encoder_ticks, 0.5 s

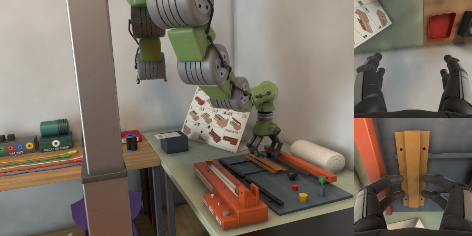R joints -39 31 14 43 146 106 3, 501 145 47, 1 0 -100, -100 -5 -1, 33, tips 18 -24 131, 18 24 131, -18 24 131, -18 -24 131. L joints 80 23 62 38 129 136 42, 185 770 328, 5 25 -97, -99 12 -2, 126, tips 18 74 147, 18 -74 147, -18 -74 147, -18 74 147. Torso joints 813. Base. Camera -116 -852 472, 25 94 -22, 96 -27 -6
1603,2406,2212,2532,3711,3258,2079,33,18,-24,131,18,24,131,-18,24,131,-18,-24,131,2957,2307,2748,2476,3516,3597,2526,126,18,74,147,18,-74,147,-18,-74,147,-18,74,147,813,0,0,2048

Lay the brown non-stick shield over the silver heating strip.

1600,2425,2184,2512,3729,3218,2100,33,19,-25,131,18,24,131,-18,25,131,-18,-25,131,2956,2308,2748,2475,3516,3596,2526,126,18,74,147,18,-74,147,-18,-74,147,-18,74,147,813,0,0,2048
